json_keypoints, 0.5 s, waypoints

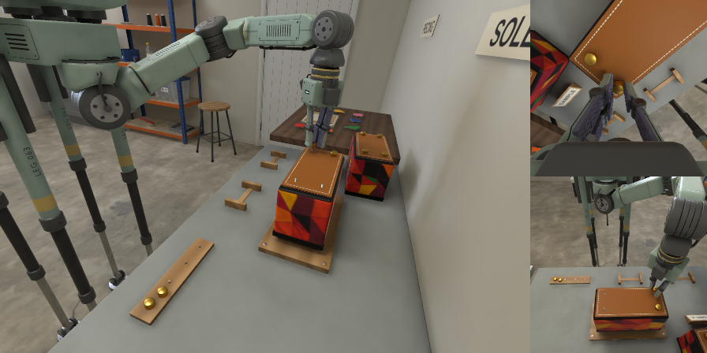R 756 134 981, -1 0 -100, -74 -67 0, 16. Base. Camera 804 -490 1209, -23 84 -49, 95 30 6
{"arm": {"points": [756.9, 133.9, 1100.6, 769.5, 146.1, 980.5, 742.7, 122.0, 980.7]}, "base": [0.0, 0.0, 0.000]}

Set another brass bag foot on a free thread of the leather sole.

{"arm": {"points": [756.7, 133.6, 1094.3, 767.8, 144.2, 974.3, 744.4, 123.3, 974.4]}}
